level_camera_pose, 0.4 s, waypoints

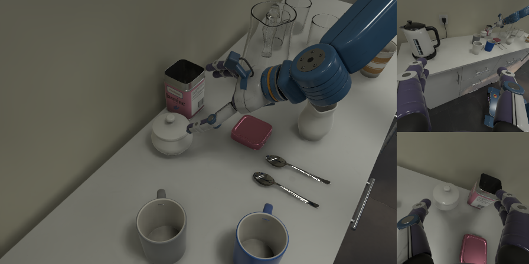R 16 448 504, -72 56 42, 31 -27 91, 122, tips 0 -70 145, 12 68 147, -12 69 147. L 134 310 -345, -47 36 81, 86 -3 51, 126, tips 0 75 145, 12 -74 147, -12 -74 147. Camera 1436, 0 74 68, 100 -1 0
R504612376428556542531473591122t500500500i500500500m500500500 L534578164453536581586497551126t500500500i500500500m500500500

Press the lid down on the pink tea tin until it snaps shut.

R524621381448557564570485570122t500501500i500501500m500499500
